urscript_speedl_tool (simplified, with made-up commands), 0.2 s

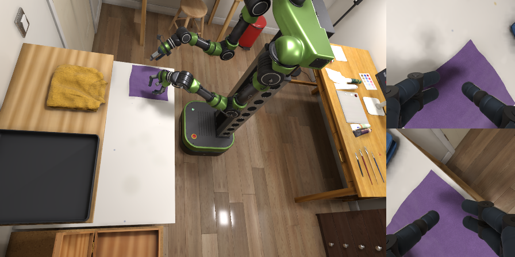R 43 1134 967, -47 88 0, 61 32 73, 28, tips 0 -23 145, 12 22 146, -12 22 147. L 51 1133 748, -47 88 -4, -66 -32 67, 27, tips 0 23 146, 12 -22 146, -12 -22 147. Base. Camera 2041, 23 89 40, 97 -25 0

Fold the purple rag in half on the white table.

right: speedl(in_tool([0.025, -0.046, 0.070, -0.32, -0.18, 0.33]), a=5)
right: rq_move(199)
right: set_thumb([0.000, 0.000, 0.000])
right: set_index([0.000, 0.000, 0.000])
right: set_middle([0.000, 0.000, 0.000])
left: speedl(in_tool([0.027, 0.048, 0.075, 0.35, -0.20, -0.32]), a=5)
left: rq_move(200)
left: set_thumb([0.000, 0.000, 0.000])
left: set_index([0.000, 0.000, 0.000])
left: set_middle([0.000, 0.000, 0.000])
set_base([0.000, 0.000, 0.00])
